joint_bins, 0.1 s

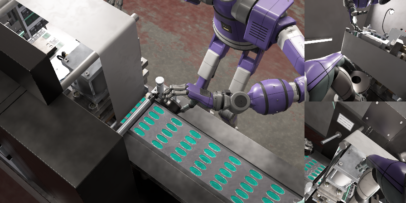R joints 161 39 -81 84 97 -107 47, 443 -170 645, 0 0 -100, 100 0 0, 96, tips 15 -12 123, 21 106 124, 4 106 125, -13 107 122. L joints -59 115 83 106 25 16 47, 574 113 447, 66 -57 -49, -5 61 -79, 67, tips 16 -5 125, 21 -87 126, 4 -87 126, -13 -81 122. Torso joints 459. Camera 1143 573 1660, -37 -36 -85, -63 78 -6

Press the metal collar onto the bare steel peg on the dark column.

128 128 128 128 128 128 128 255 128 128 128 128 128 128 128 128 128 128 128 128 133 130 122 128 140 134 105 139 128 128 128 128 128 128 128 128 128 128 128 128 128
